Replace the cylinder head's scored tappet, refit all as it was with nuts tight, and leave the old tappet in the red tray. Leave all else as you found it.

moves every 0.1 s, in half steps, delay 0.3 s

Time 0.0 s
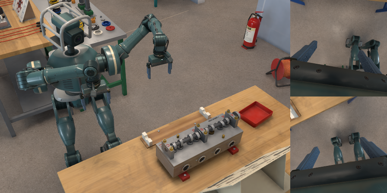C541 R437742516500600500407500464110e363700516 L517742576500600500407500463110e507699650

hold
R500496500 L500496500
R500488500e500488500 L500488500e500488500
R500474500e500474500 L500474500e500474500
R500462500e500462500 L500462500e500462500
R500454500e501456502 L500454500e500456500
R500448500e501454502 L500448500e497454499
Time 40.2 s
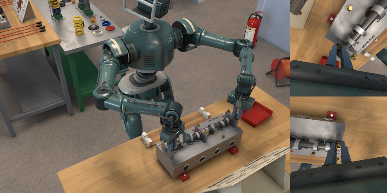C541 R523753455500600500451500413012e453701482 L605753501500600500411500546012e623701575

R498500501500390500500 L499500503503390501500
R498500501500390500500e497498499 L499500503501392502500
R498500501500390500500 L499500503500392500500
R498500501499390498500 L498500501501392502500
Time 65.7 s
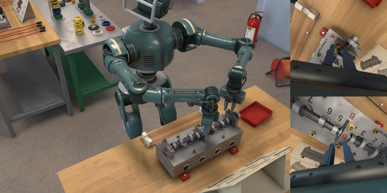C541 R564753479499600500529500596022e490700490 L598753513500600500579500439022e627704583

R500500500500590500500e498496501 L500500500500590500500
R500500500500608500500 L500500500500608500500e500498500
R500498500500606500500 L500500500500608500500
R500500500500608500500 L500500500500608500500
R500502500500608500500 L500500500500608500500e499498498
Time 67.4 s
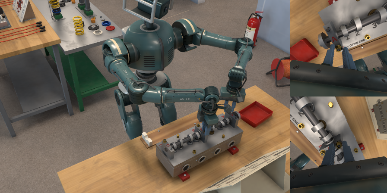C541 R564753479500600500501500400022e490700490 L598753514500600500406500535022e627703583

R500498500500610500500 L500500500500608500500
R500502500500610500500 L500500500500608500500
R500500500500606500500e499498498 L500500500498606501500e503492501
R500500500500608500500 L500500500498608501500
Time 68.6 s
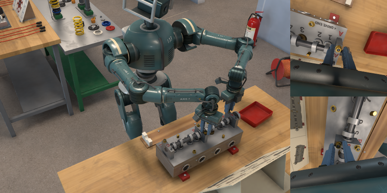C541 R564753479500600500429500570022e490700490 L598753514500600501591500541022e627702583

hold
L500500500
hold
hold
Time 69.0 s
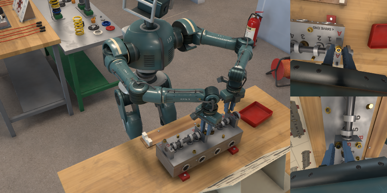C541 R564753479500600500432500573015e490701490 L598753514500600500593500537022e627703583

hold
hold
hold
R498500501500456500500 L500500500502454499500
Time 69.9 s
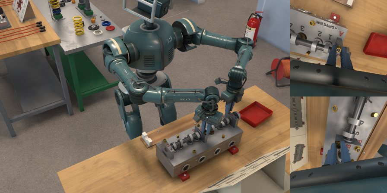C541 R564753478500600500408500539012e490700490 L598753513500600500569500572012e627702583

R498500501500392500500 L500500500500392500500
R498500501500390500500 L500500500500390500500
R498500501500390500500 L500500500500392500500
R498500501500390500500e501498502 L500500500502392499500
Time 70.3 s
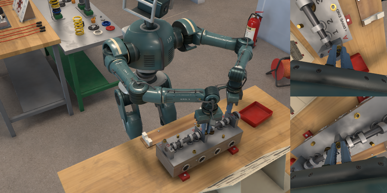C541 R564753478500600500408500461012e490700490 L598753513500600500496500600012e627702583

R498500501500390500500 L500500500502392499500
R498500501500390500500 L500500500500392500500e499498498
R498500501500392500500 L500500500500394500500
R498500501500392500500 L501500502500392500500
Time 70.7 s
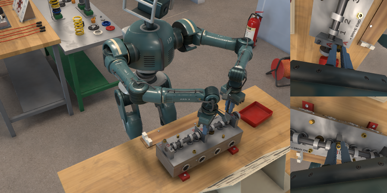C541 R564753479500600500455500411012e490700490 L598753513500600500432500573012e627703583

R498500501500392500500 L500500500500392500500e500498500
R498500501500392500500 L498500501500394500500
R498500501500390500500e500494500 L498500501500392500500e499500498
R498500501500390500500 L498500501500390500500
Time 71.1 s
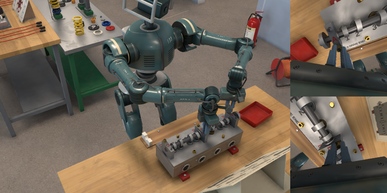C541 R564753479500600500543500410012e490700490 L598753513500600500400500492012e627703583

R498500501500392500500 L498500501500392500500
R498500501500392500500 L498500501501394502500e499500498
R498500501499392498500 L498500501501394502500
R498500501499392498500e497496499 L498500501500392500500e500502500
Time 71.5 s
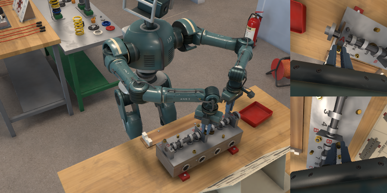C541 R564753479500600500595500469012e490700490 L599753513500600500437500422012e627703583

R498500501500392500500 L498500501500392500500
R498500501500392500500 L498500501501392502500e499500498
R498500501500392500500 L498500501501392502500
R500500500500398500510 L498500501500398500510
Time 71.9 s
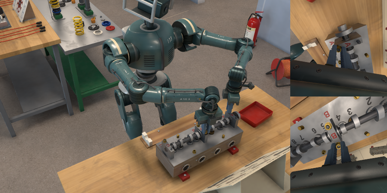C541 R564753479500600500588500547012e490700490 L599753513500600500512500401012e627704583

R500500500500436500500 L498500501500436500500
R500500500500476500500
hold
R500500500
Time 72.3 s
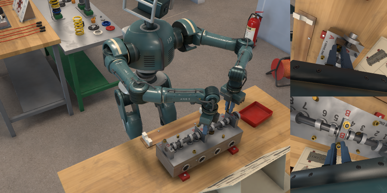C541 R564753479500600500533500594021e490700490 L598753514500600500576500435018e627704583

hold
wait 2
R500500500500546500500e495492498 L502500499500544500500e501490497
R500500500500590500500 L502500499500588500500
R500498500500606500500 L500500500500606500500
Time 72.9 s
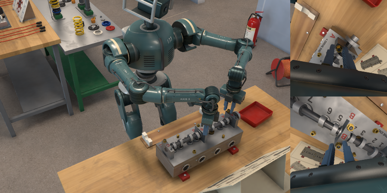C541 R564753479500600500529500596022e490700490 L598753514500600500579500438022e627704583

R500500500500608500500 L500500500500608500500
R500500500500606500500e500496500 L500500500500606500500
R500500500500606500500 L498500501500608500500
R500500500500606500500 L498500501500608500500e499496498
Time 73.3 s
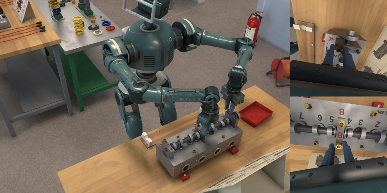C541 R564753479500600500580500560022e490700490 L599753513500600500528500404022e627703583

R500500500501608502500 L500500500500608500500
R500500500501608502500 L500500500500606500500
R500500500500608500500 L500500500500608500500e499498498
R500500500500606500500 L500500500500608500500
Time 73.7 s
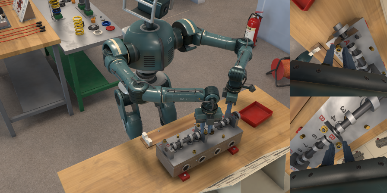C541 R564753479500600500599500485022e490700490 L598753513500600500450500413022e627703583

R500500500500608500500e498498501 L500500500500608500500
R500502500500608500500 L500500500500608500500
R500500500500608500500 L500500500500608500500e499496498
R500500500500610500500 L500500500500608500500
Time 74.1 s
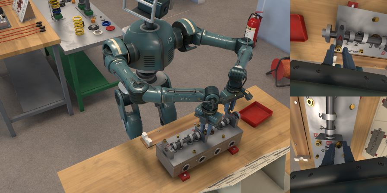C541 R564753479500600500558500418022e490700490 L598753513500600500403500476022e627703583

R500500500500608500500e503496501 L500500500500608500500
R501500502502608499500 L500500500500608500500
R500498500500608500500 L500500500498608501500e503492501
R500500500501608502500e501498502 L500500500498608501500
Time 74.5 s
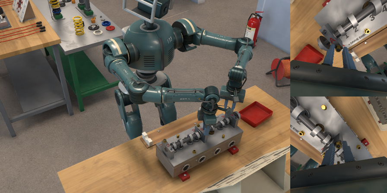C541 R564753479500600500481500402022e490700490 L598753513500600500415500553022e627703583

R500500500500608500500 L502498499500608500500
R500498500500608500500 L500498500500608500500
R500502500500608500500 L500502500500608500500
R500500500500608500500e500500500 L500500500500608500500
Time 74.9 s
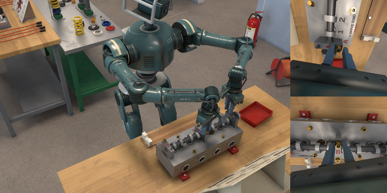C541 R564753479500600500416500446022e490700490 L598753513500600500480500598022e627701583

R500500500500608500500 L500500500498608501500
R500500500500608500500e498498501 L500500500498608501500
R500502500500600500500 L500502500500600500500
R500500500500562500500 L500500500500562500500
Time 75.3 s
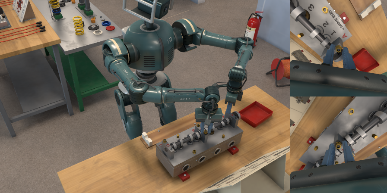C541 R564753479500600500403500523022e490700490 L598753513500600501557499582022e627702583

hold
hold
R500500500500500500478 L500500500500500500478
hold
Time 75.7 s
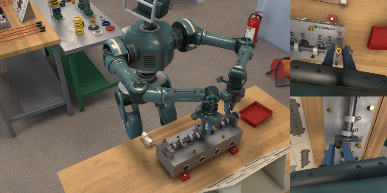C541 R564753479500600500432500573022e490700490 L598753513500600500593500537022e627703583

hold
hold
hold
hold
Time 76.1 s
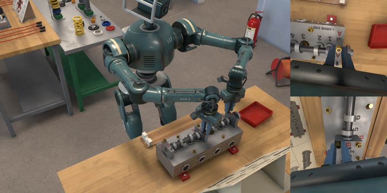C541 R564753478500600500432500573012e490700490 L598753513500600500593500537013e627703583

R498500501500454500500 L500500500500456500500
R498500501500410500500e497502497 L500500500500410500500e500494500
R498500501500392500500e500494500 L500500500499392498500e501494502
R498500501500392500500 L500500500499392498500
R499500503500392500500 L500500500500392500500
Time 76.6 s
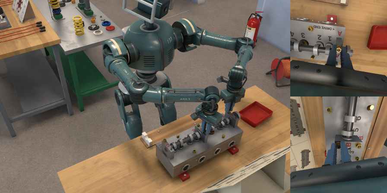C541 R564753478500600500417500556012e490701490 L598753513500600500582500557012e627702583

R498500501500390500500 L500500500502392499500
R498500501501392502500 L500500500502392499500e499496498
R498500501501390502500 L500500500500392500500
R498500501500392500500e500492500 L500500500500394500500e500502500
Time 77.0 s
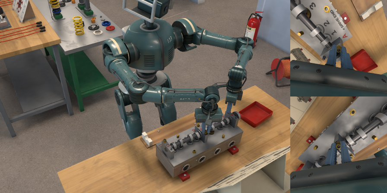C541 R564753478500600500402500480012e490700490 L598753513500600500516500599012e627703583

R498500501500390500500 L500500500500392500500
R498500501500390500500 L500500500500392500500
R498500501500390500500e499504498 L500500500500390500500e500496500
R498500501500392500500 L500500500500392500500
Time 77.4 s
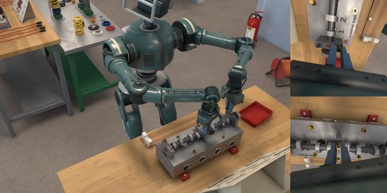C541 R564753479500600500446500416012e490700490 L598753513500600500440500580012e627703583

R498500501500392500500e500496500 L500500500500394500500e500502500
R498500501500390500500 L500500500500390500500
R498500501500390500500 L500500500500390500500e499500498
R498500501500392500500 L498500501500392500500
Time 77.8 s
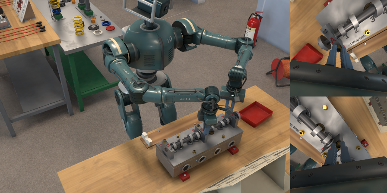C541 R564753479500600500524500403012e490700490 L598753513500600500401500513012e627703583

R498500501500392500500 L498500501500392500500
R498500501500392500500e499496498 L498500501500392500500e502496499
R498500501500390500500 L498500501500392500500
R498500501500392500500 L498500501500394500500
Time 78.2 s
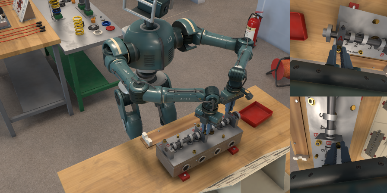C541 R564753479500600500586500450012e490700490 L599753513500600500422500437012e627703583

R498500501499392498500e499496498 L498500501500392500500
R498500501499394498500 L498500501500394500500
R500500500500392500500 L498500501500392500500
R500500500500392500500 L498500501501392502500e499498498
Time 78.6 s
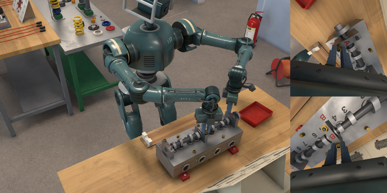C541 R564753479500600500596500528012e490700490 L599753513501600500492500400012e627703583

R500500500500400500510 L498500501501400502510
R500500500500436500500 L498500501500436500500
L500500500
L502500499500496500500
